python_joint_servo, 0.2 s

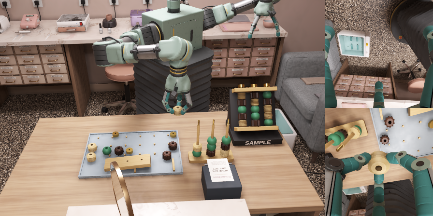R joints 111 59 -98 96 -120 121 -14, 482 -368 226, 0 0 -100, -98 -18 0, 28, tips 0 -23 146, 19 11 146, -18 11 146. L joints 120 58 -81 118 -115 145 -80, 351 285 339, 0 0 -100, 0 -100 0, 142, tips 0 82 147, 71 -41 147, -71 -41 147. Torso joints 323. Base. Camera 1208 -1007 859, -66 52 -54, 62 78 -2
right.servo_j([1.932, 1.024, -1.715, 1.683, -2.093, 2.118, -0.249])
right.gripper.move(0.028)
right.move_thumb(0.000, -0.023, 0.146)
right.move_index(0.019, 0.011, 0.146)
right.move_middle(-0.018, 0.011, 0.146)
left.servo_j([2.097, 1.011, -1.415, 2.063, -2.015, 2.526, -1.393])
left.gripper.move(0.142)
left.move_thumb(0.000, 0.082, 0.147)
left.move_index(0.071, -0.041, 0.147)
left.move_middle(-0.071, -0.041, 0.147)
torso.move(0.323)
base.move(0.000, 0.000, 0.000)

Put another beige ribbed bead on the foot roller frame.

right.servo_j([1.929, 0.866, -1.716, 1.509, -2.078, 2.118, -0.307])
right.gripper.move(0.013)
right.move_thumb(0.000, -0.008, 0.140)
right.move_index(0.000, 0.001, 0.136)
right.move_middle(0.000, -0.001, 0.136)
